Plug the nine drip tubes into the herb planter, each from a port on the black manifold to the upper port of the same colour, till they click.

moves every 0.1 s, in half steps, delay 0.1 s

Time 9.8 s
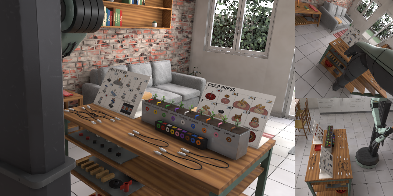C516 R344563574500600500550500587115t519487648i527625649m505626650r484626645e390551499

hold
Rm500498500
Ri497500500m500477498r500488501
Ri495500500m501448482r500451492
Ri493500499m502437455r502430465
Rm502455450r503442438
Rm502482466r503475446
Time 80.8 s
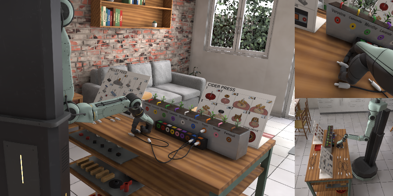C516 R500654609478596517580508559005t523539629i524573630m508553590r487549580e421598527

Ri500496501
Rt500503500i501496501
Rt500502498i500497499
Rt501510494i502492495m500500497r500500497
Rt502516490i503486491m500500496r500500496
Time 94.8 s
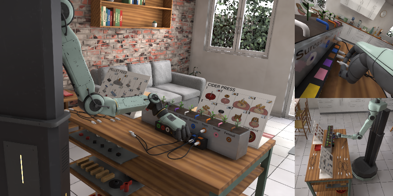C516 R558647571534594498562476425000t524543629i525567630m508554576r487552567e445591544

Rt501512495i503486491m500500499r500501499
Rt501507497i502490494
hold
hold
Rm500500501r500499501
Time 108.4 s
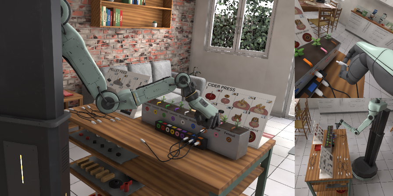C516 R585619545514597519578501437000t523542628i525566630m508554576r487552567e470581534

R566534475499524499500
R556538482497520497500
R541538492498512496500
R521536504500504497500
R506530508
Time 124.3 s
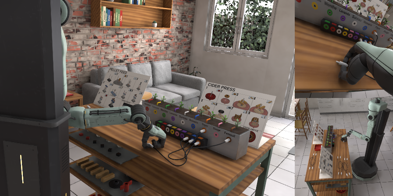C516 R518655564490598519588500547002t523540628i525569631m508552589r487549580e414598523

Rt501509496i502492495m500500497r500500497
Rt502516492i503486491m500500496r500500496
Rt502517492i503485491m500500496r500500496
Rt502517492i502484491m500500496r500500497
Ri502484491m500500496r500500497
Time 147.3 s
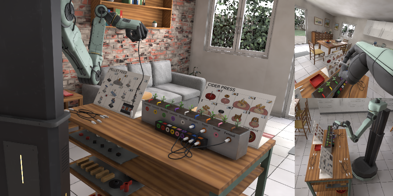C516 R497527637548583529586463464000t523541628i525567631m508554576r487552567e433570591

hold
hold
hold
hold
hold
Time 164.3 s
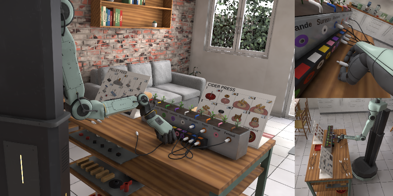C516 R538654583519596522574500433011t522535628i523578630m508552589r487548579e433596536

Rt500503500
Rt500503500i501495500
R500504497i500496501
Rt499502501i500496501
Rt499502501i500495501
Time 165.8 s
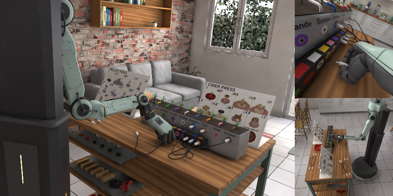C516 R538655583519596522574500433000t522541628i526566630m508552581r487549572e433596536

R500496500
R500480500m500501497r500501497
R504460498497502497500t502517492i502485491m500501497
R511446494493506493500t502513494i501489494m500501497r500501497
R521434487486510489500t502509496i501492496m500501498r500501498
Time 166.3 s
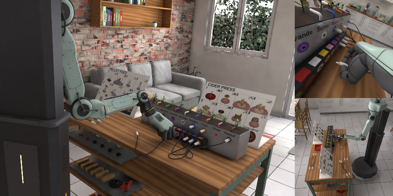C516 R539647582522596519573497431000t522541628i525566630m508554576r487550568e433595537

R528426482480514486500t503511495i502490495r500502499
R534446485478514485500t502513494i502488493
R532486489480512486500t502515492i502486491
R525524494486510492500t502517491i503485490m500500501
R518546498t502513494i502488493
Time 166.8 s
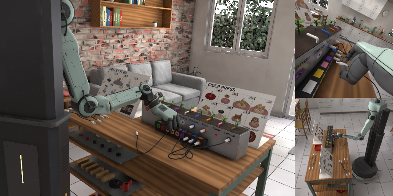C516 R547638578534594499563476426000t522541628i525566630m508554575r487552567e439593543

R516546498t502509496i501492496m500500499
R515534493t502511495i502490495m500500499
R515518493t502513493i502488493
R511508497t501516493i503485491m500500501
R507504501
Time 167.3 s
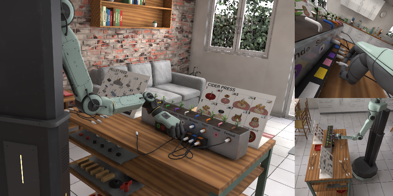C516 R552647577534594499562476426000t522541628i525566631m508554575r487552567e442592545

Rt501511495i502489494m500500499
Rt501509496i501490495m500500499
hold
Rm500500501
hold
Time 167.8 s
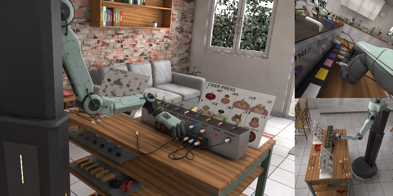C516 R552647577535594499562476426000t522541628i525567631m508554574r487552567e443592545

hold
R503500503501504499500
R507500507503508497500
R509500508
R509500508t501511495i502489494
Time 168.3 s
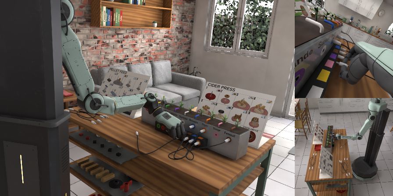C516 R553647578536593499559476423000t522541628i525567631m508554575r487552567e445591547

R504500504t501510496i502490495
R503498503t502512495i503488494
Rt502514494i503486492
Rt502516492i502484490
Rt503517491i502482489
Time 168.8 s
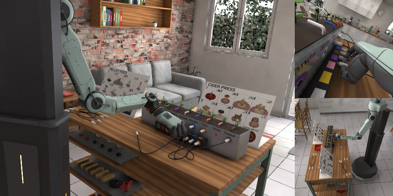C516 R554647579536593499559476423000t521542629i525567631m508554575r487552567e445590547

Rt503519490i503481488
Rt504520489i504480487
hold
hold
R506500506500506500500
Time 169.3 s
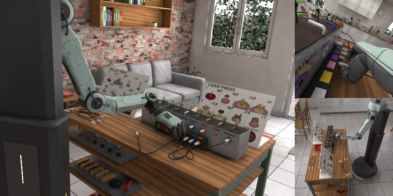C516 R554647579536593499559476423000t521542629i525566631m508554575r487552567e445591547

R510498513500514500500
R515498517500516500500
R516498515500514500500
R514498514500510500500
R514498514
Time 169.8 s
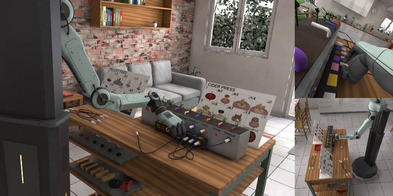C516 R555647581536593494550476417000t520542629i525566631m508554575r487552567e451586553

R512498511
hold
R504498504500494500500
R498500496500486500500
R497500494500486500500
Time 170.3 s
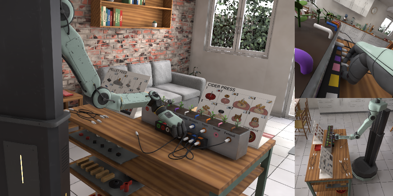C516 R555647581536593496553476419000t521542629i525566631m508554575r487552567e450588551

R496500496
Rt504518490i504483489
R498500496t503517492i504484491
Rt503518491i504483490
Rt502515493i503487492m500499502r500499502
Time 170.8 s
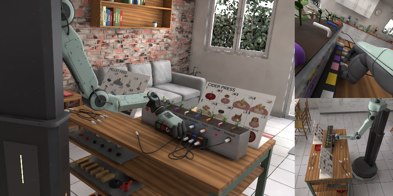C516 R555647580536593497556476421000t522541629i525566631m508554575r487552567e448589550

Rt502505496i501498496m500498508r500497507
Rt501496500i499509499m500499509r500498507
Rt501493501i499512499r500497509
Rt500492502i498512501m500500503r500499507
Rt500495500i499508500m500500506
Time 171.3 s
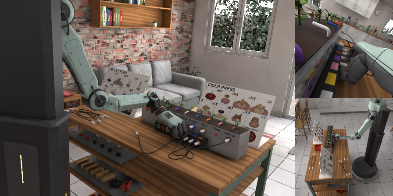C516 R555647580536593497556476421011t523535630i524577630m508553585r487548578e448589550

Rt500499499i499505500
R500500500t500501499
hold
R500500500i500501501
R493488502
R485470505i500500502
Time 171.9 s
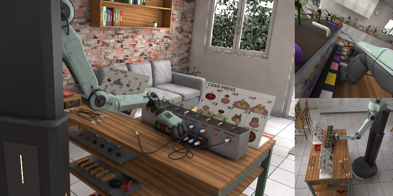C516 R555646580536593496556476421014t522534629i523581630m508553590r487549580e448589550

R473452508500498500500i500499501
R462436514500492500500i500498500
R450432529499482501500
R439438547499474501500i500498499
R431456558500470503500
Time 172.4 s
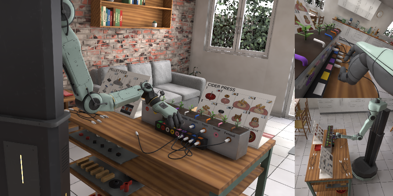C516 R544631585536593500563476426013t522534629i523579631m508553590r487549580e438593545

R425476564499468504500
R421496568499468504500
R418510568499470504500
R419518567500470506500
R419522567500470506500
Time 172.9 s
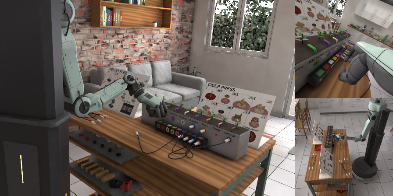C516 R523627603532594508582477448012t522535629i523578630m508553590r487549580e427596541

R418522565502470504500
R418520565503470506500
R418520565502468507500
R418516565502468507500
R417512564502468507500
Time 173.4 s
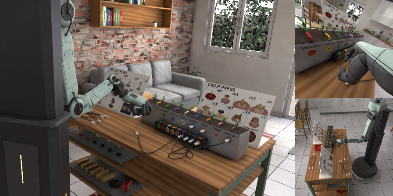C516 R500633621524596517595481474012t522535629i523578630m508553590r487549580e421597537

R415508566503466508500
R414504564502466510500
R414502564500468508500
R415502566500468508500
R415504566500466508500
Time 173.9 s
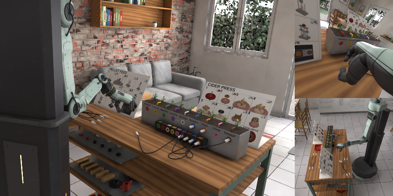C516 R475634639512597522599487503012t522535629i523578630m508553590r487549580e419597538

R414504564499466507500
R415506563496468507500
R415508566496468507500
R414512567497468506500
R414514567496468504500
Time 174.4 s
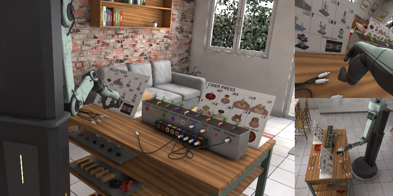C516 R451635656500598521594493533012t522535629i523578630m508553590r487549580e417595546

R415514566494468503500
R415514566496470504500
R414514567496470504500
R415514566496470502500
R418512565496470502500
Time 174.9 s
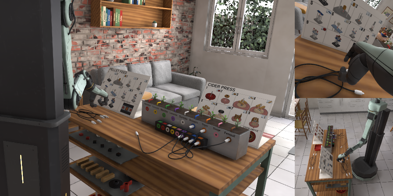C516 R427639674493599515581497559012t522535629i523578630m508553590r487549580e413591560

R428510555496474502500
R440506545497478503500
R458504532499484501500
R474502522499490501500
R486502512
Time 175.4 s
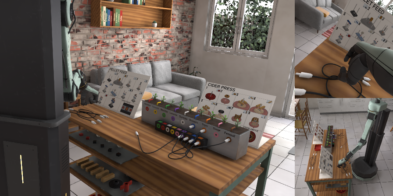C516 R411641686491599509567500574012t522535629i523578630m508553590r487549580e410586570

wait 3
R500500500
hold
hold
R501500501
hold
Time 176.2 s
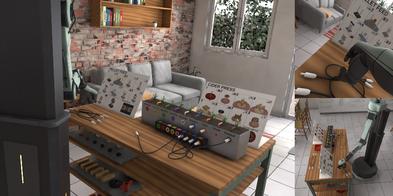C516 R410642687490599509566500575012t522535629i523578630m508553590r487549580e409586570

hold
R496510507500496500500
R490520516500490500500
R486530523500486500500
R485538524500486500500
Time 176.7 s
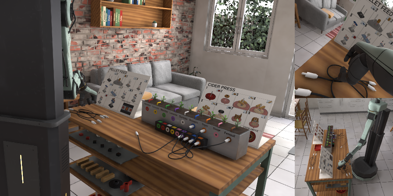C516 R408646690489599508561500579012t522535629i523578630m508553590r487549580e409585573

R489540517501490501500
R495536509501494501500
R499530501
R500520500
R500510500
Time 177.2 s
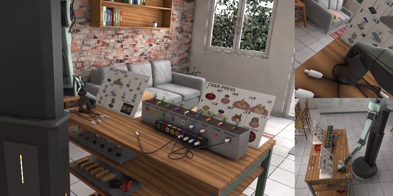C516 R406654692488599507557501582013t522534629i523578630m508553590r487549580e409583577

hold
hold
Ri500499500
Rt500504500i500496500
Rt500505500
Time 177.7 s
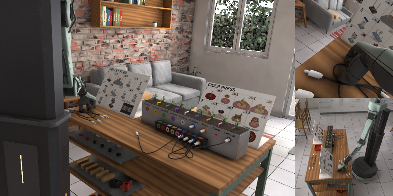C516 R406654692488599507557501582012t522534629i523577630m508553590r487549580e409582577

Ri501495500
Ri501495500
Rt500502500
Ri500496500
Rt500502500i500496500
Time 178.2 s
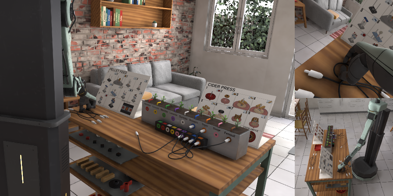C516 R406655693488599508557500582003t523539628i525570630m508553590r487549580e409583577

R501506499t499503501i500496501
Rt500504501i501496501
Ri501496500
Rt500504500i501495500
Rt500504500i500495499
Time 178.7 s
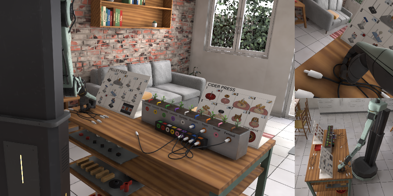C516 R406655692488599508557500582000t523544628i526563630m508553590r487549580e409583577

hold
Rt499504500i500496499
Rt500505498i501495497m500500499r500500499
Rt502512494i503488493m500499496r500500496
Rt503519489i504482487
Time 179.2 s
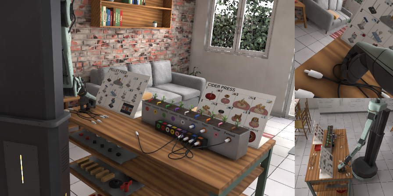C516 R406654692488599508557500582000t522545629i525562631m508553588r487549578e409583577

Rm500500496r500500496
Rt503519489m500500496r500500497
Rm500500496r500500497
Rm500500496r500500497
Rm500500496r500501497
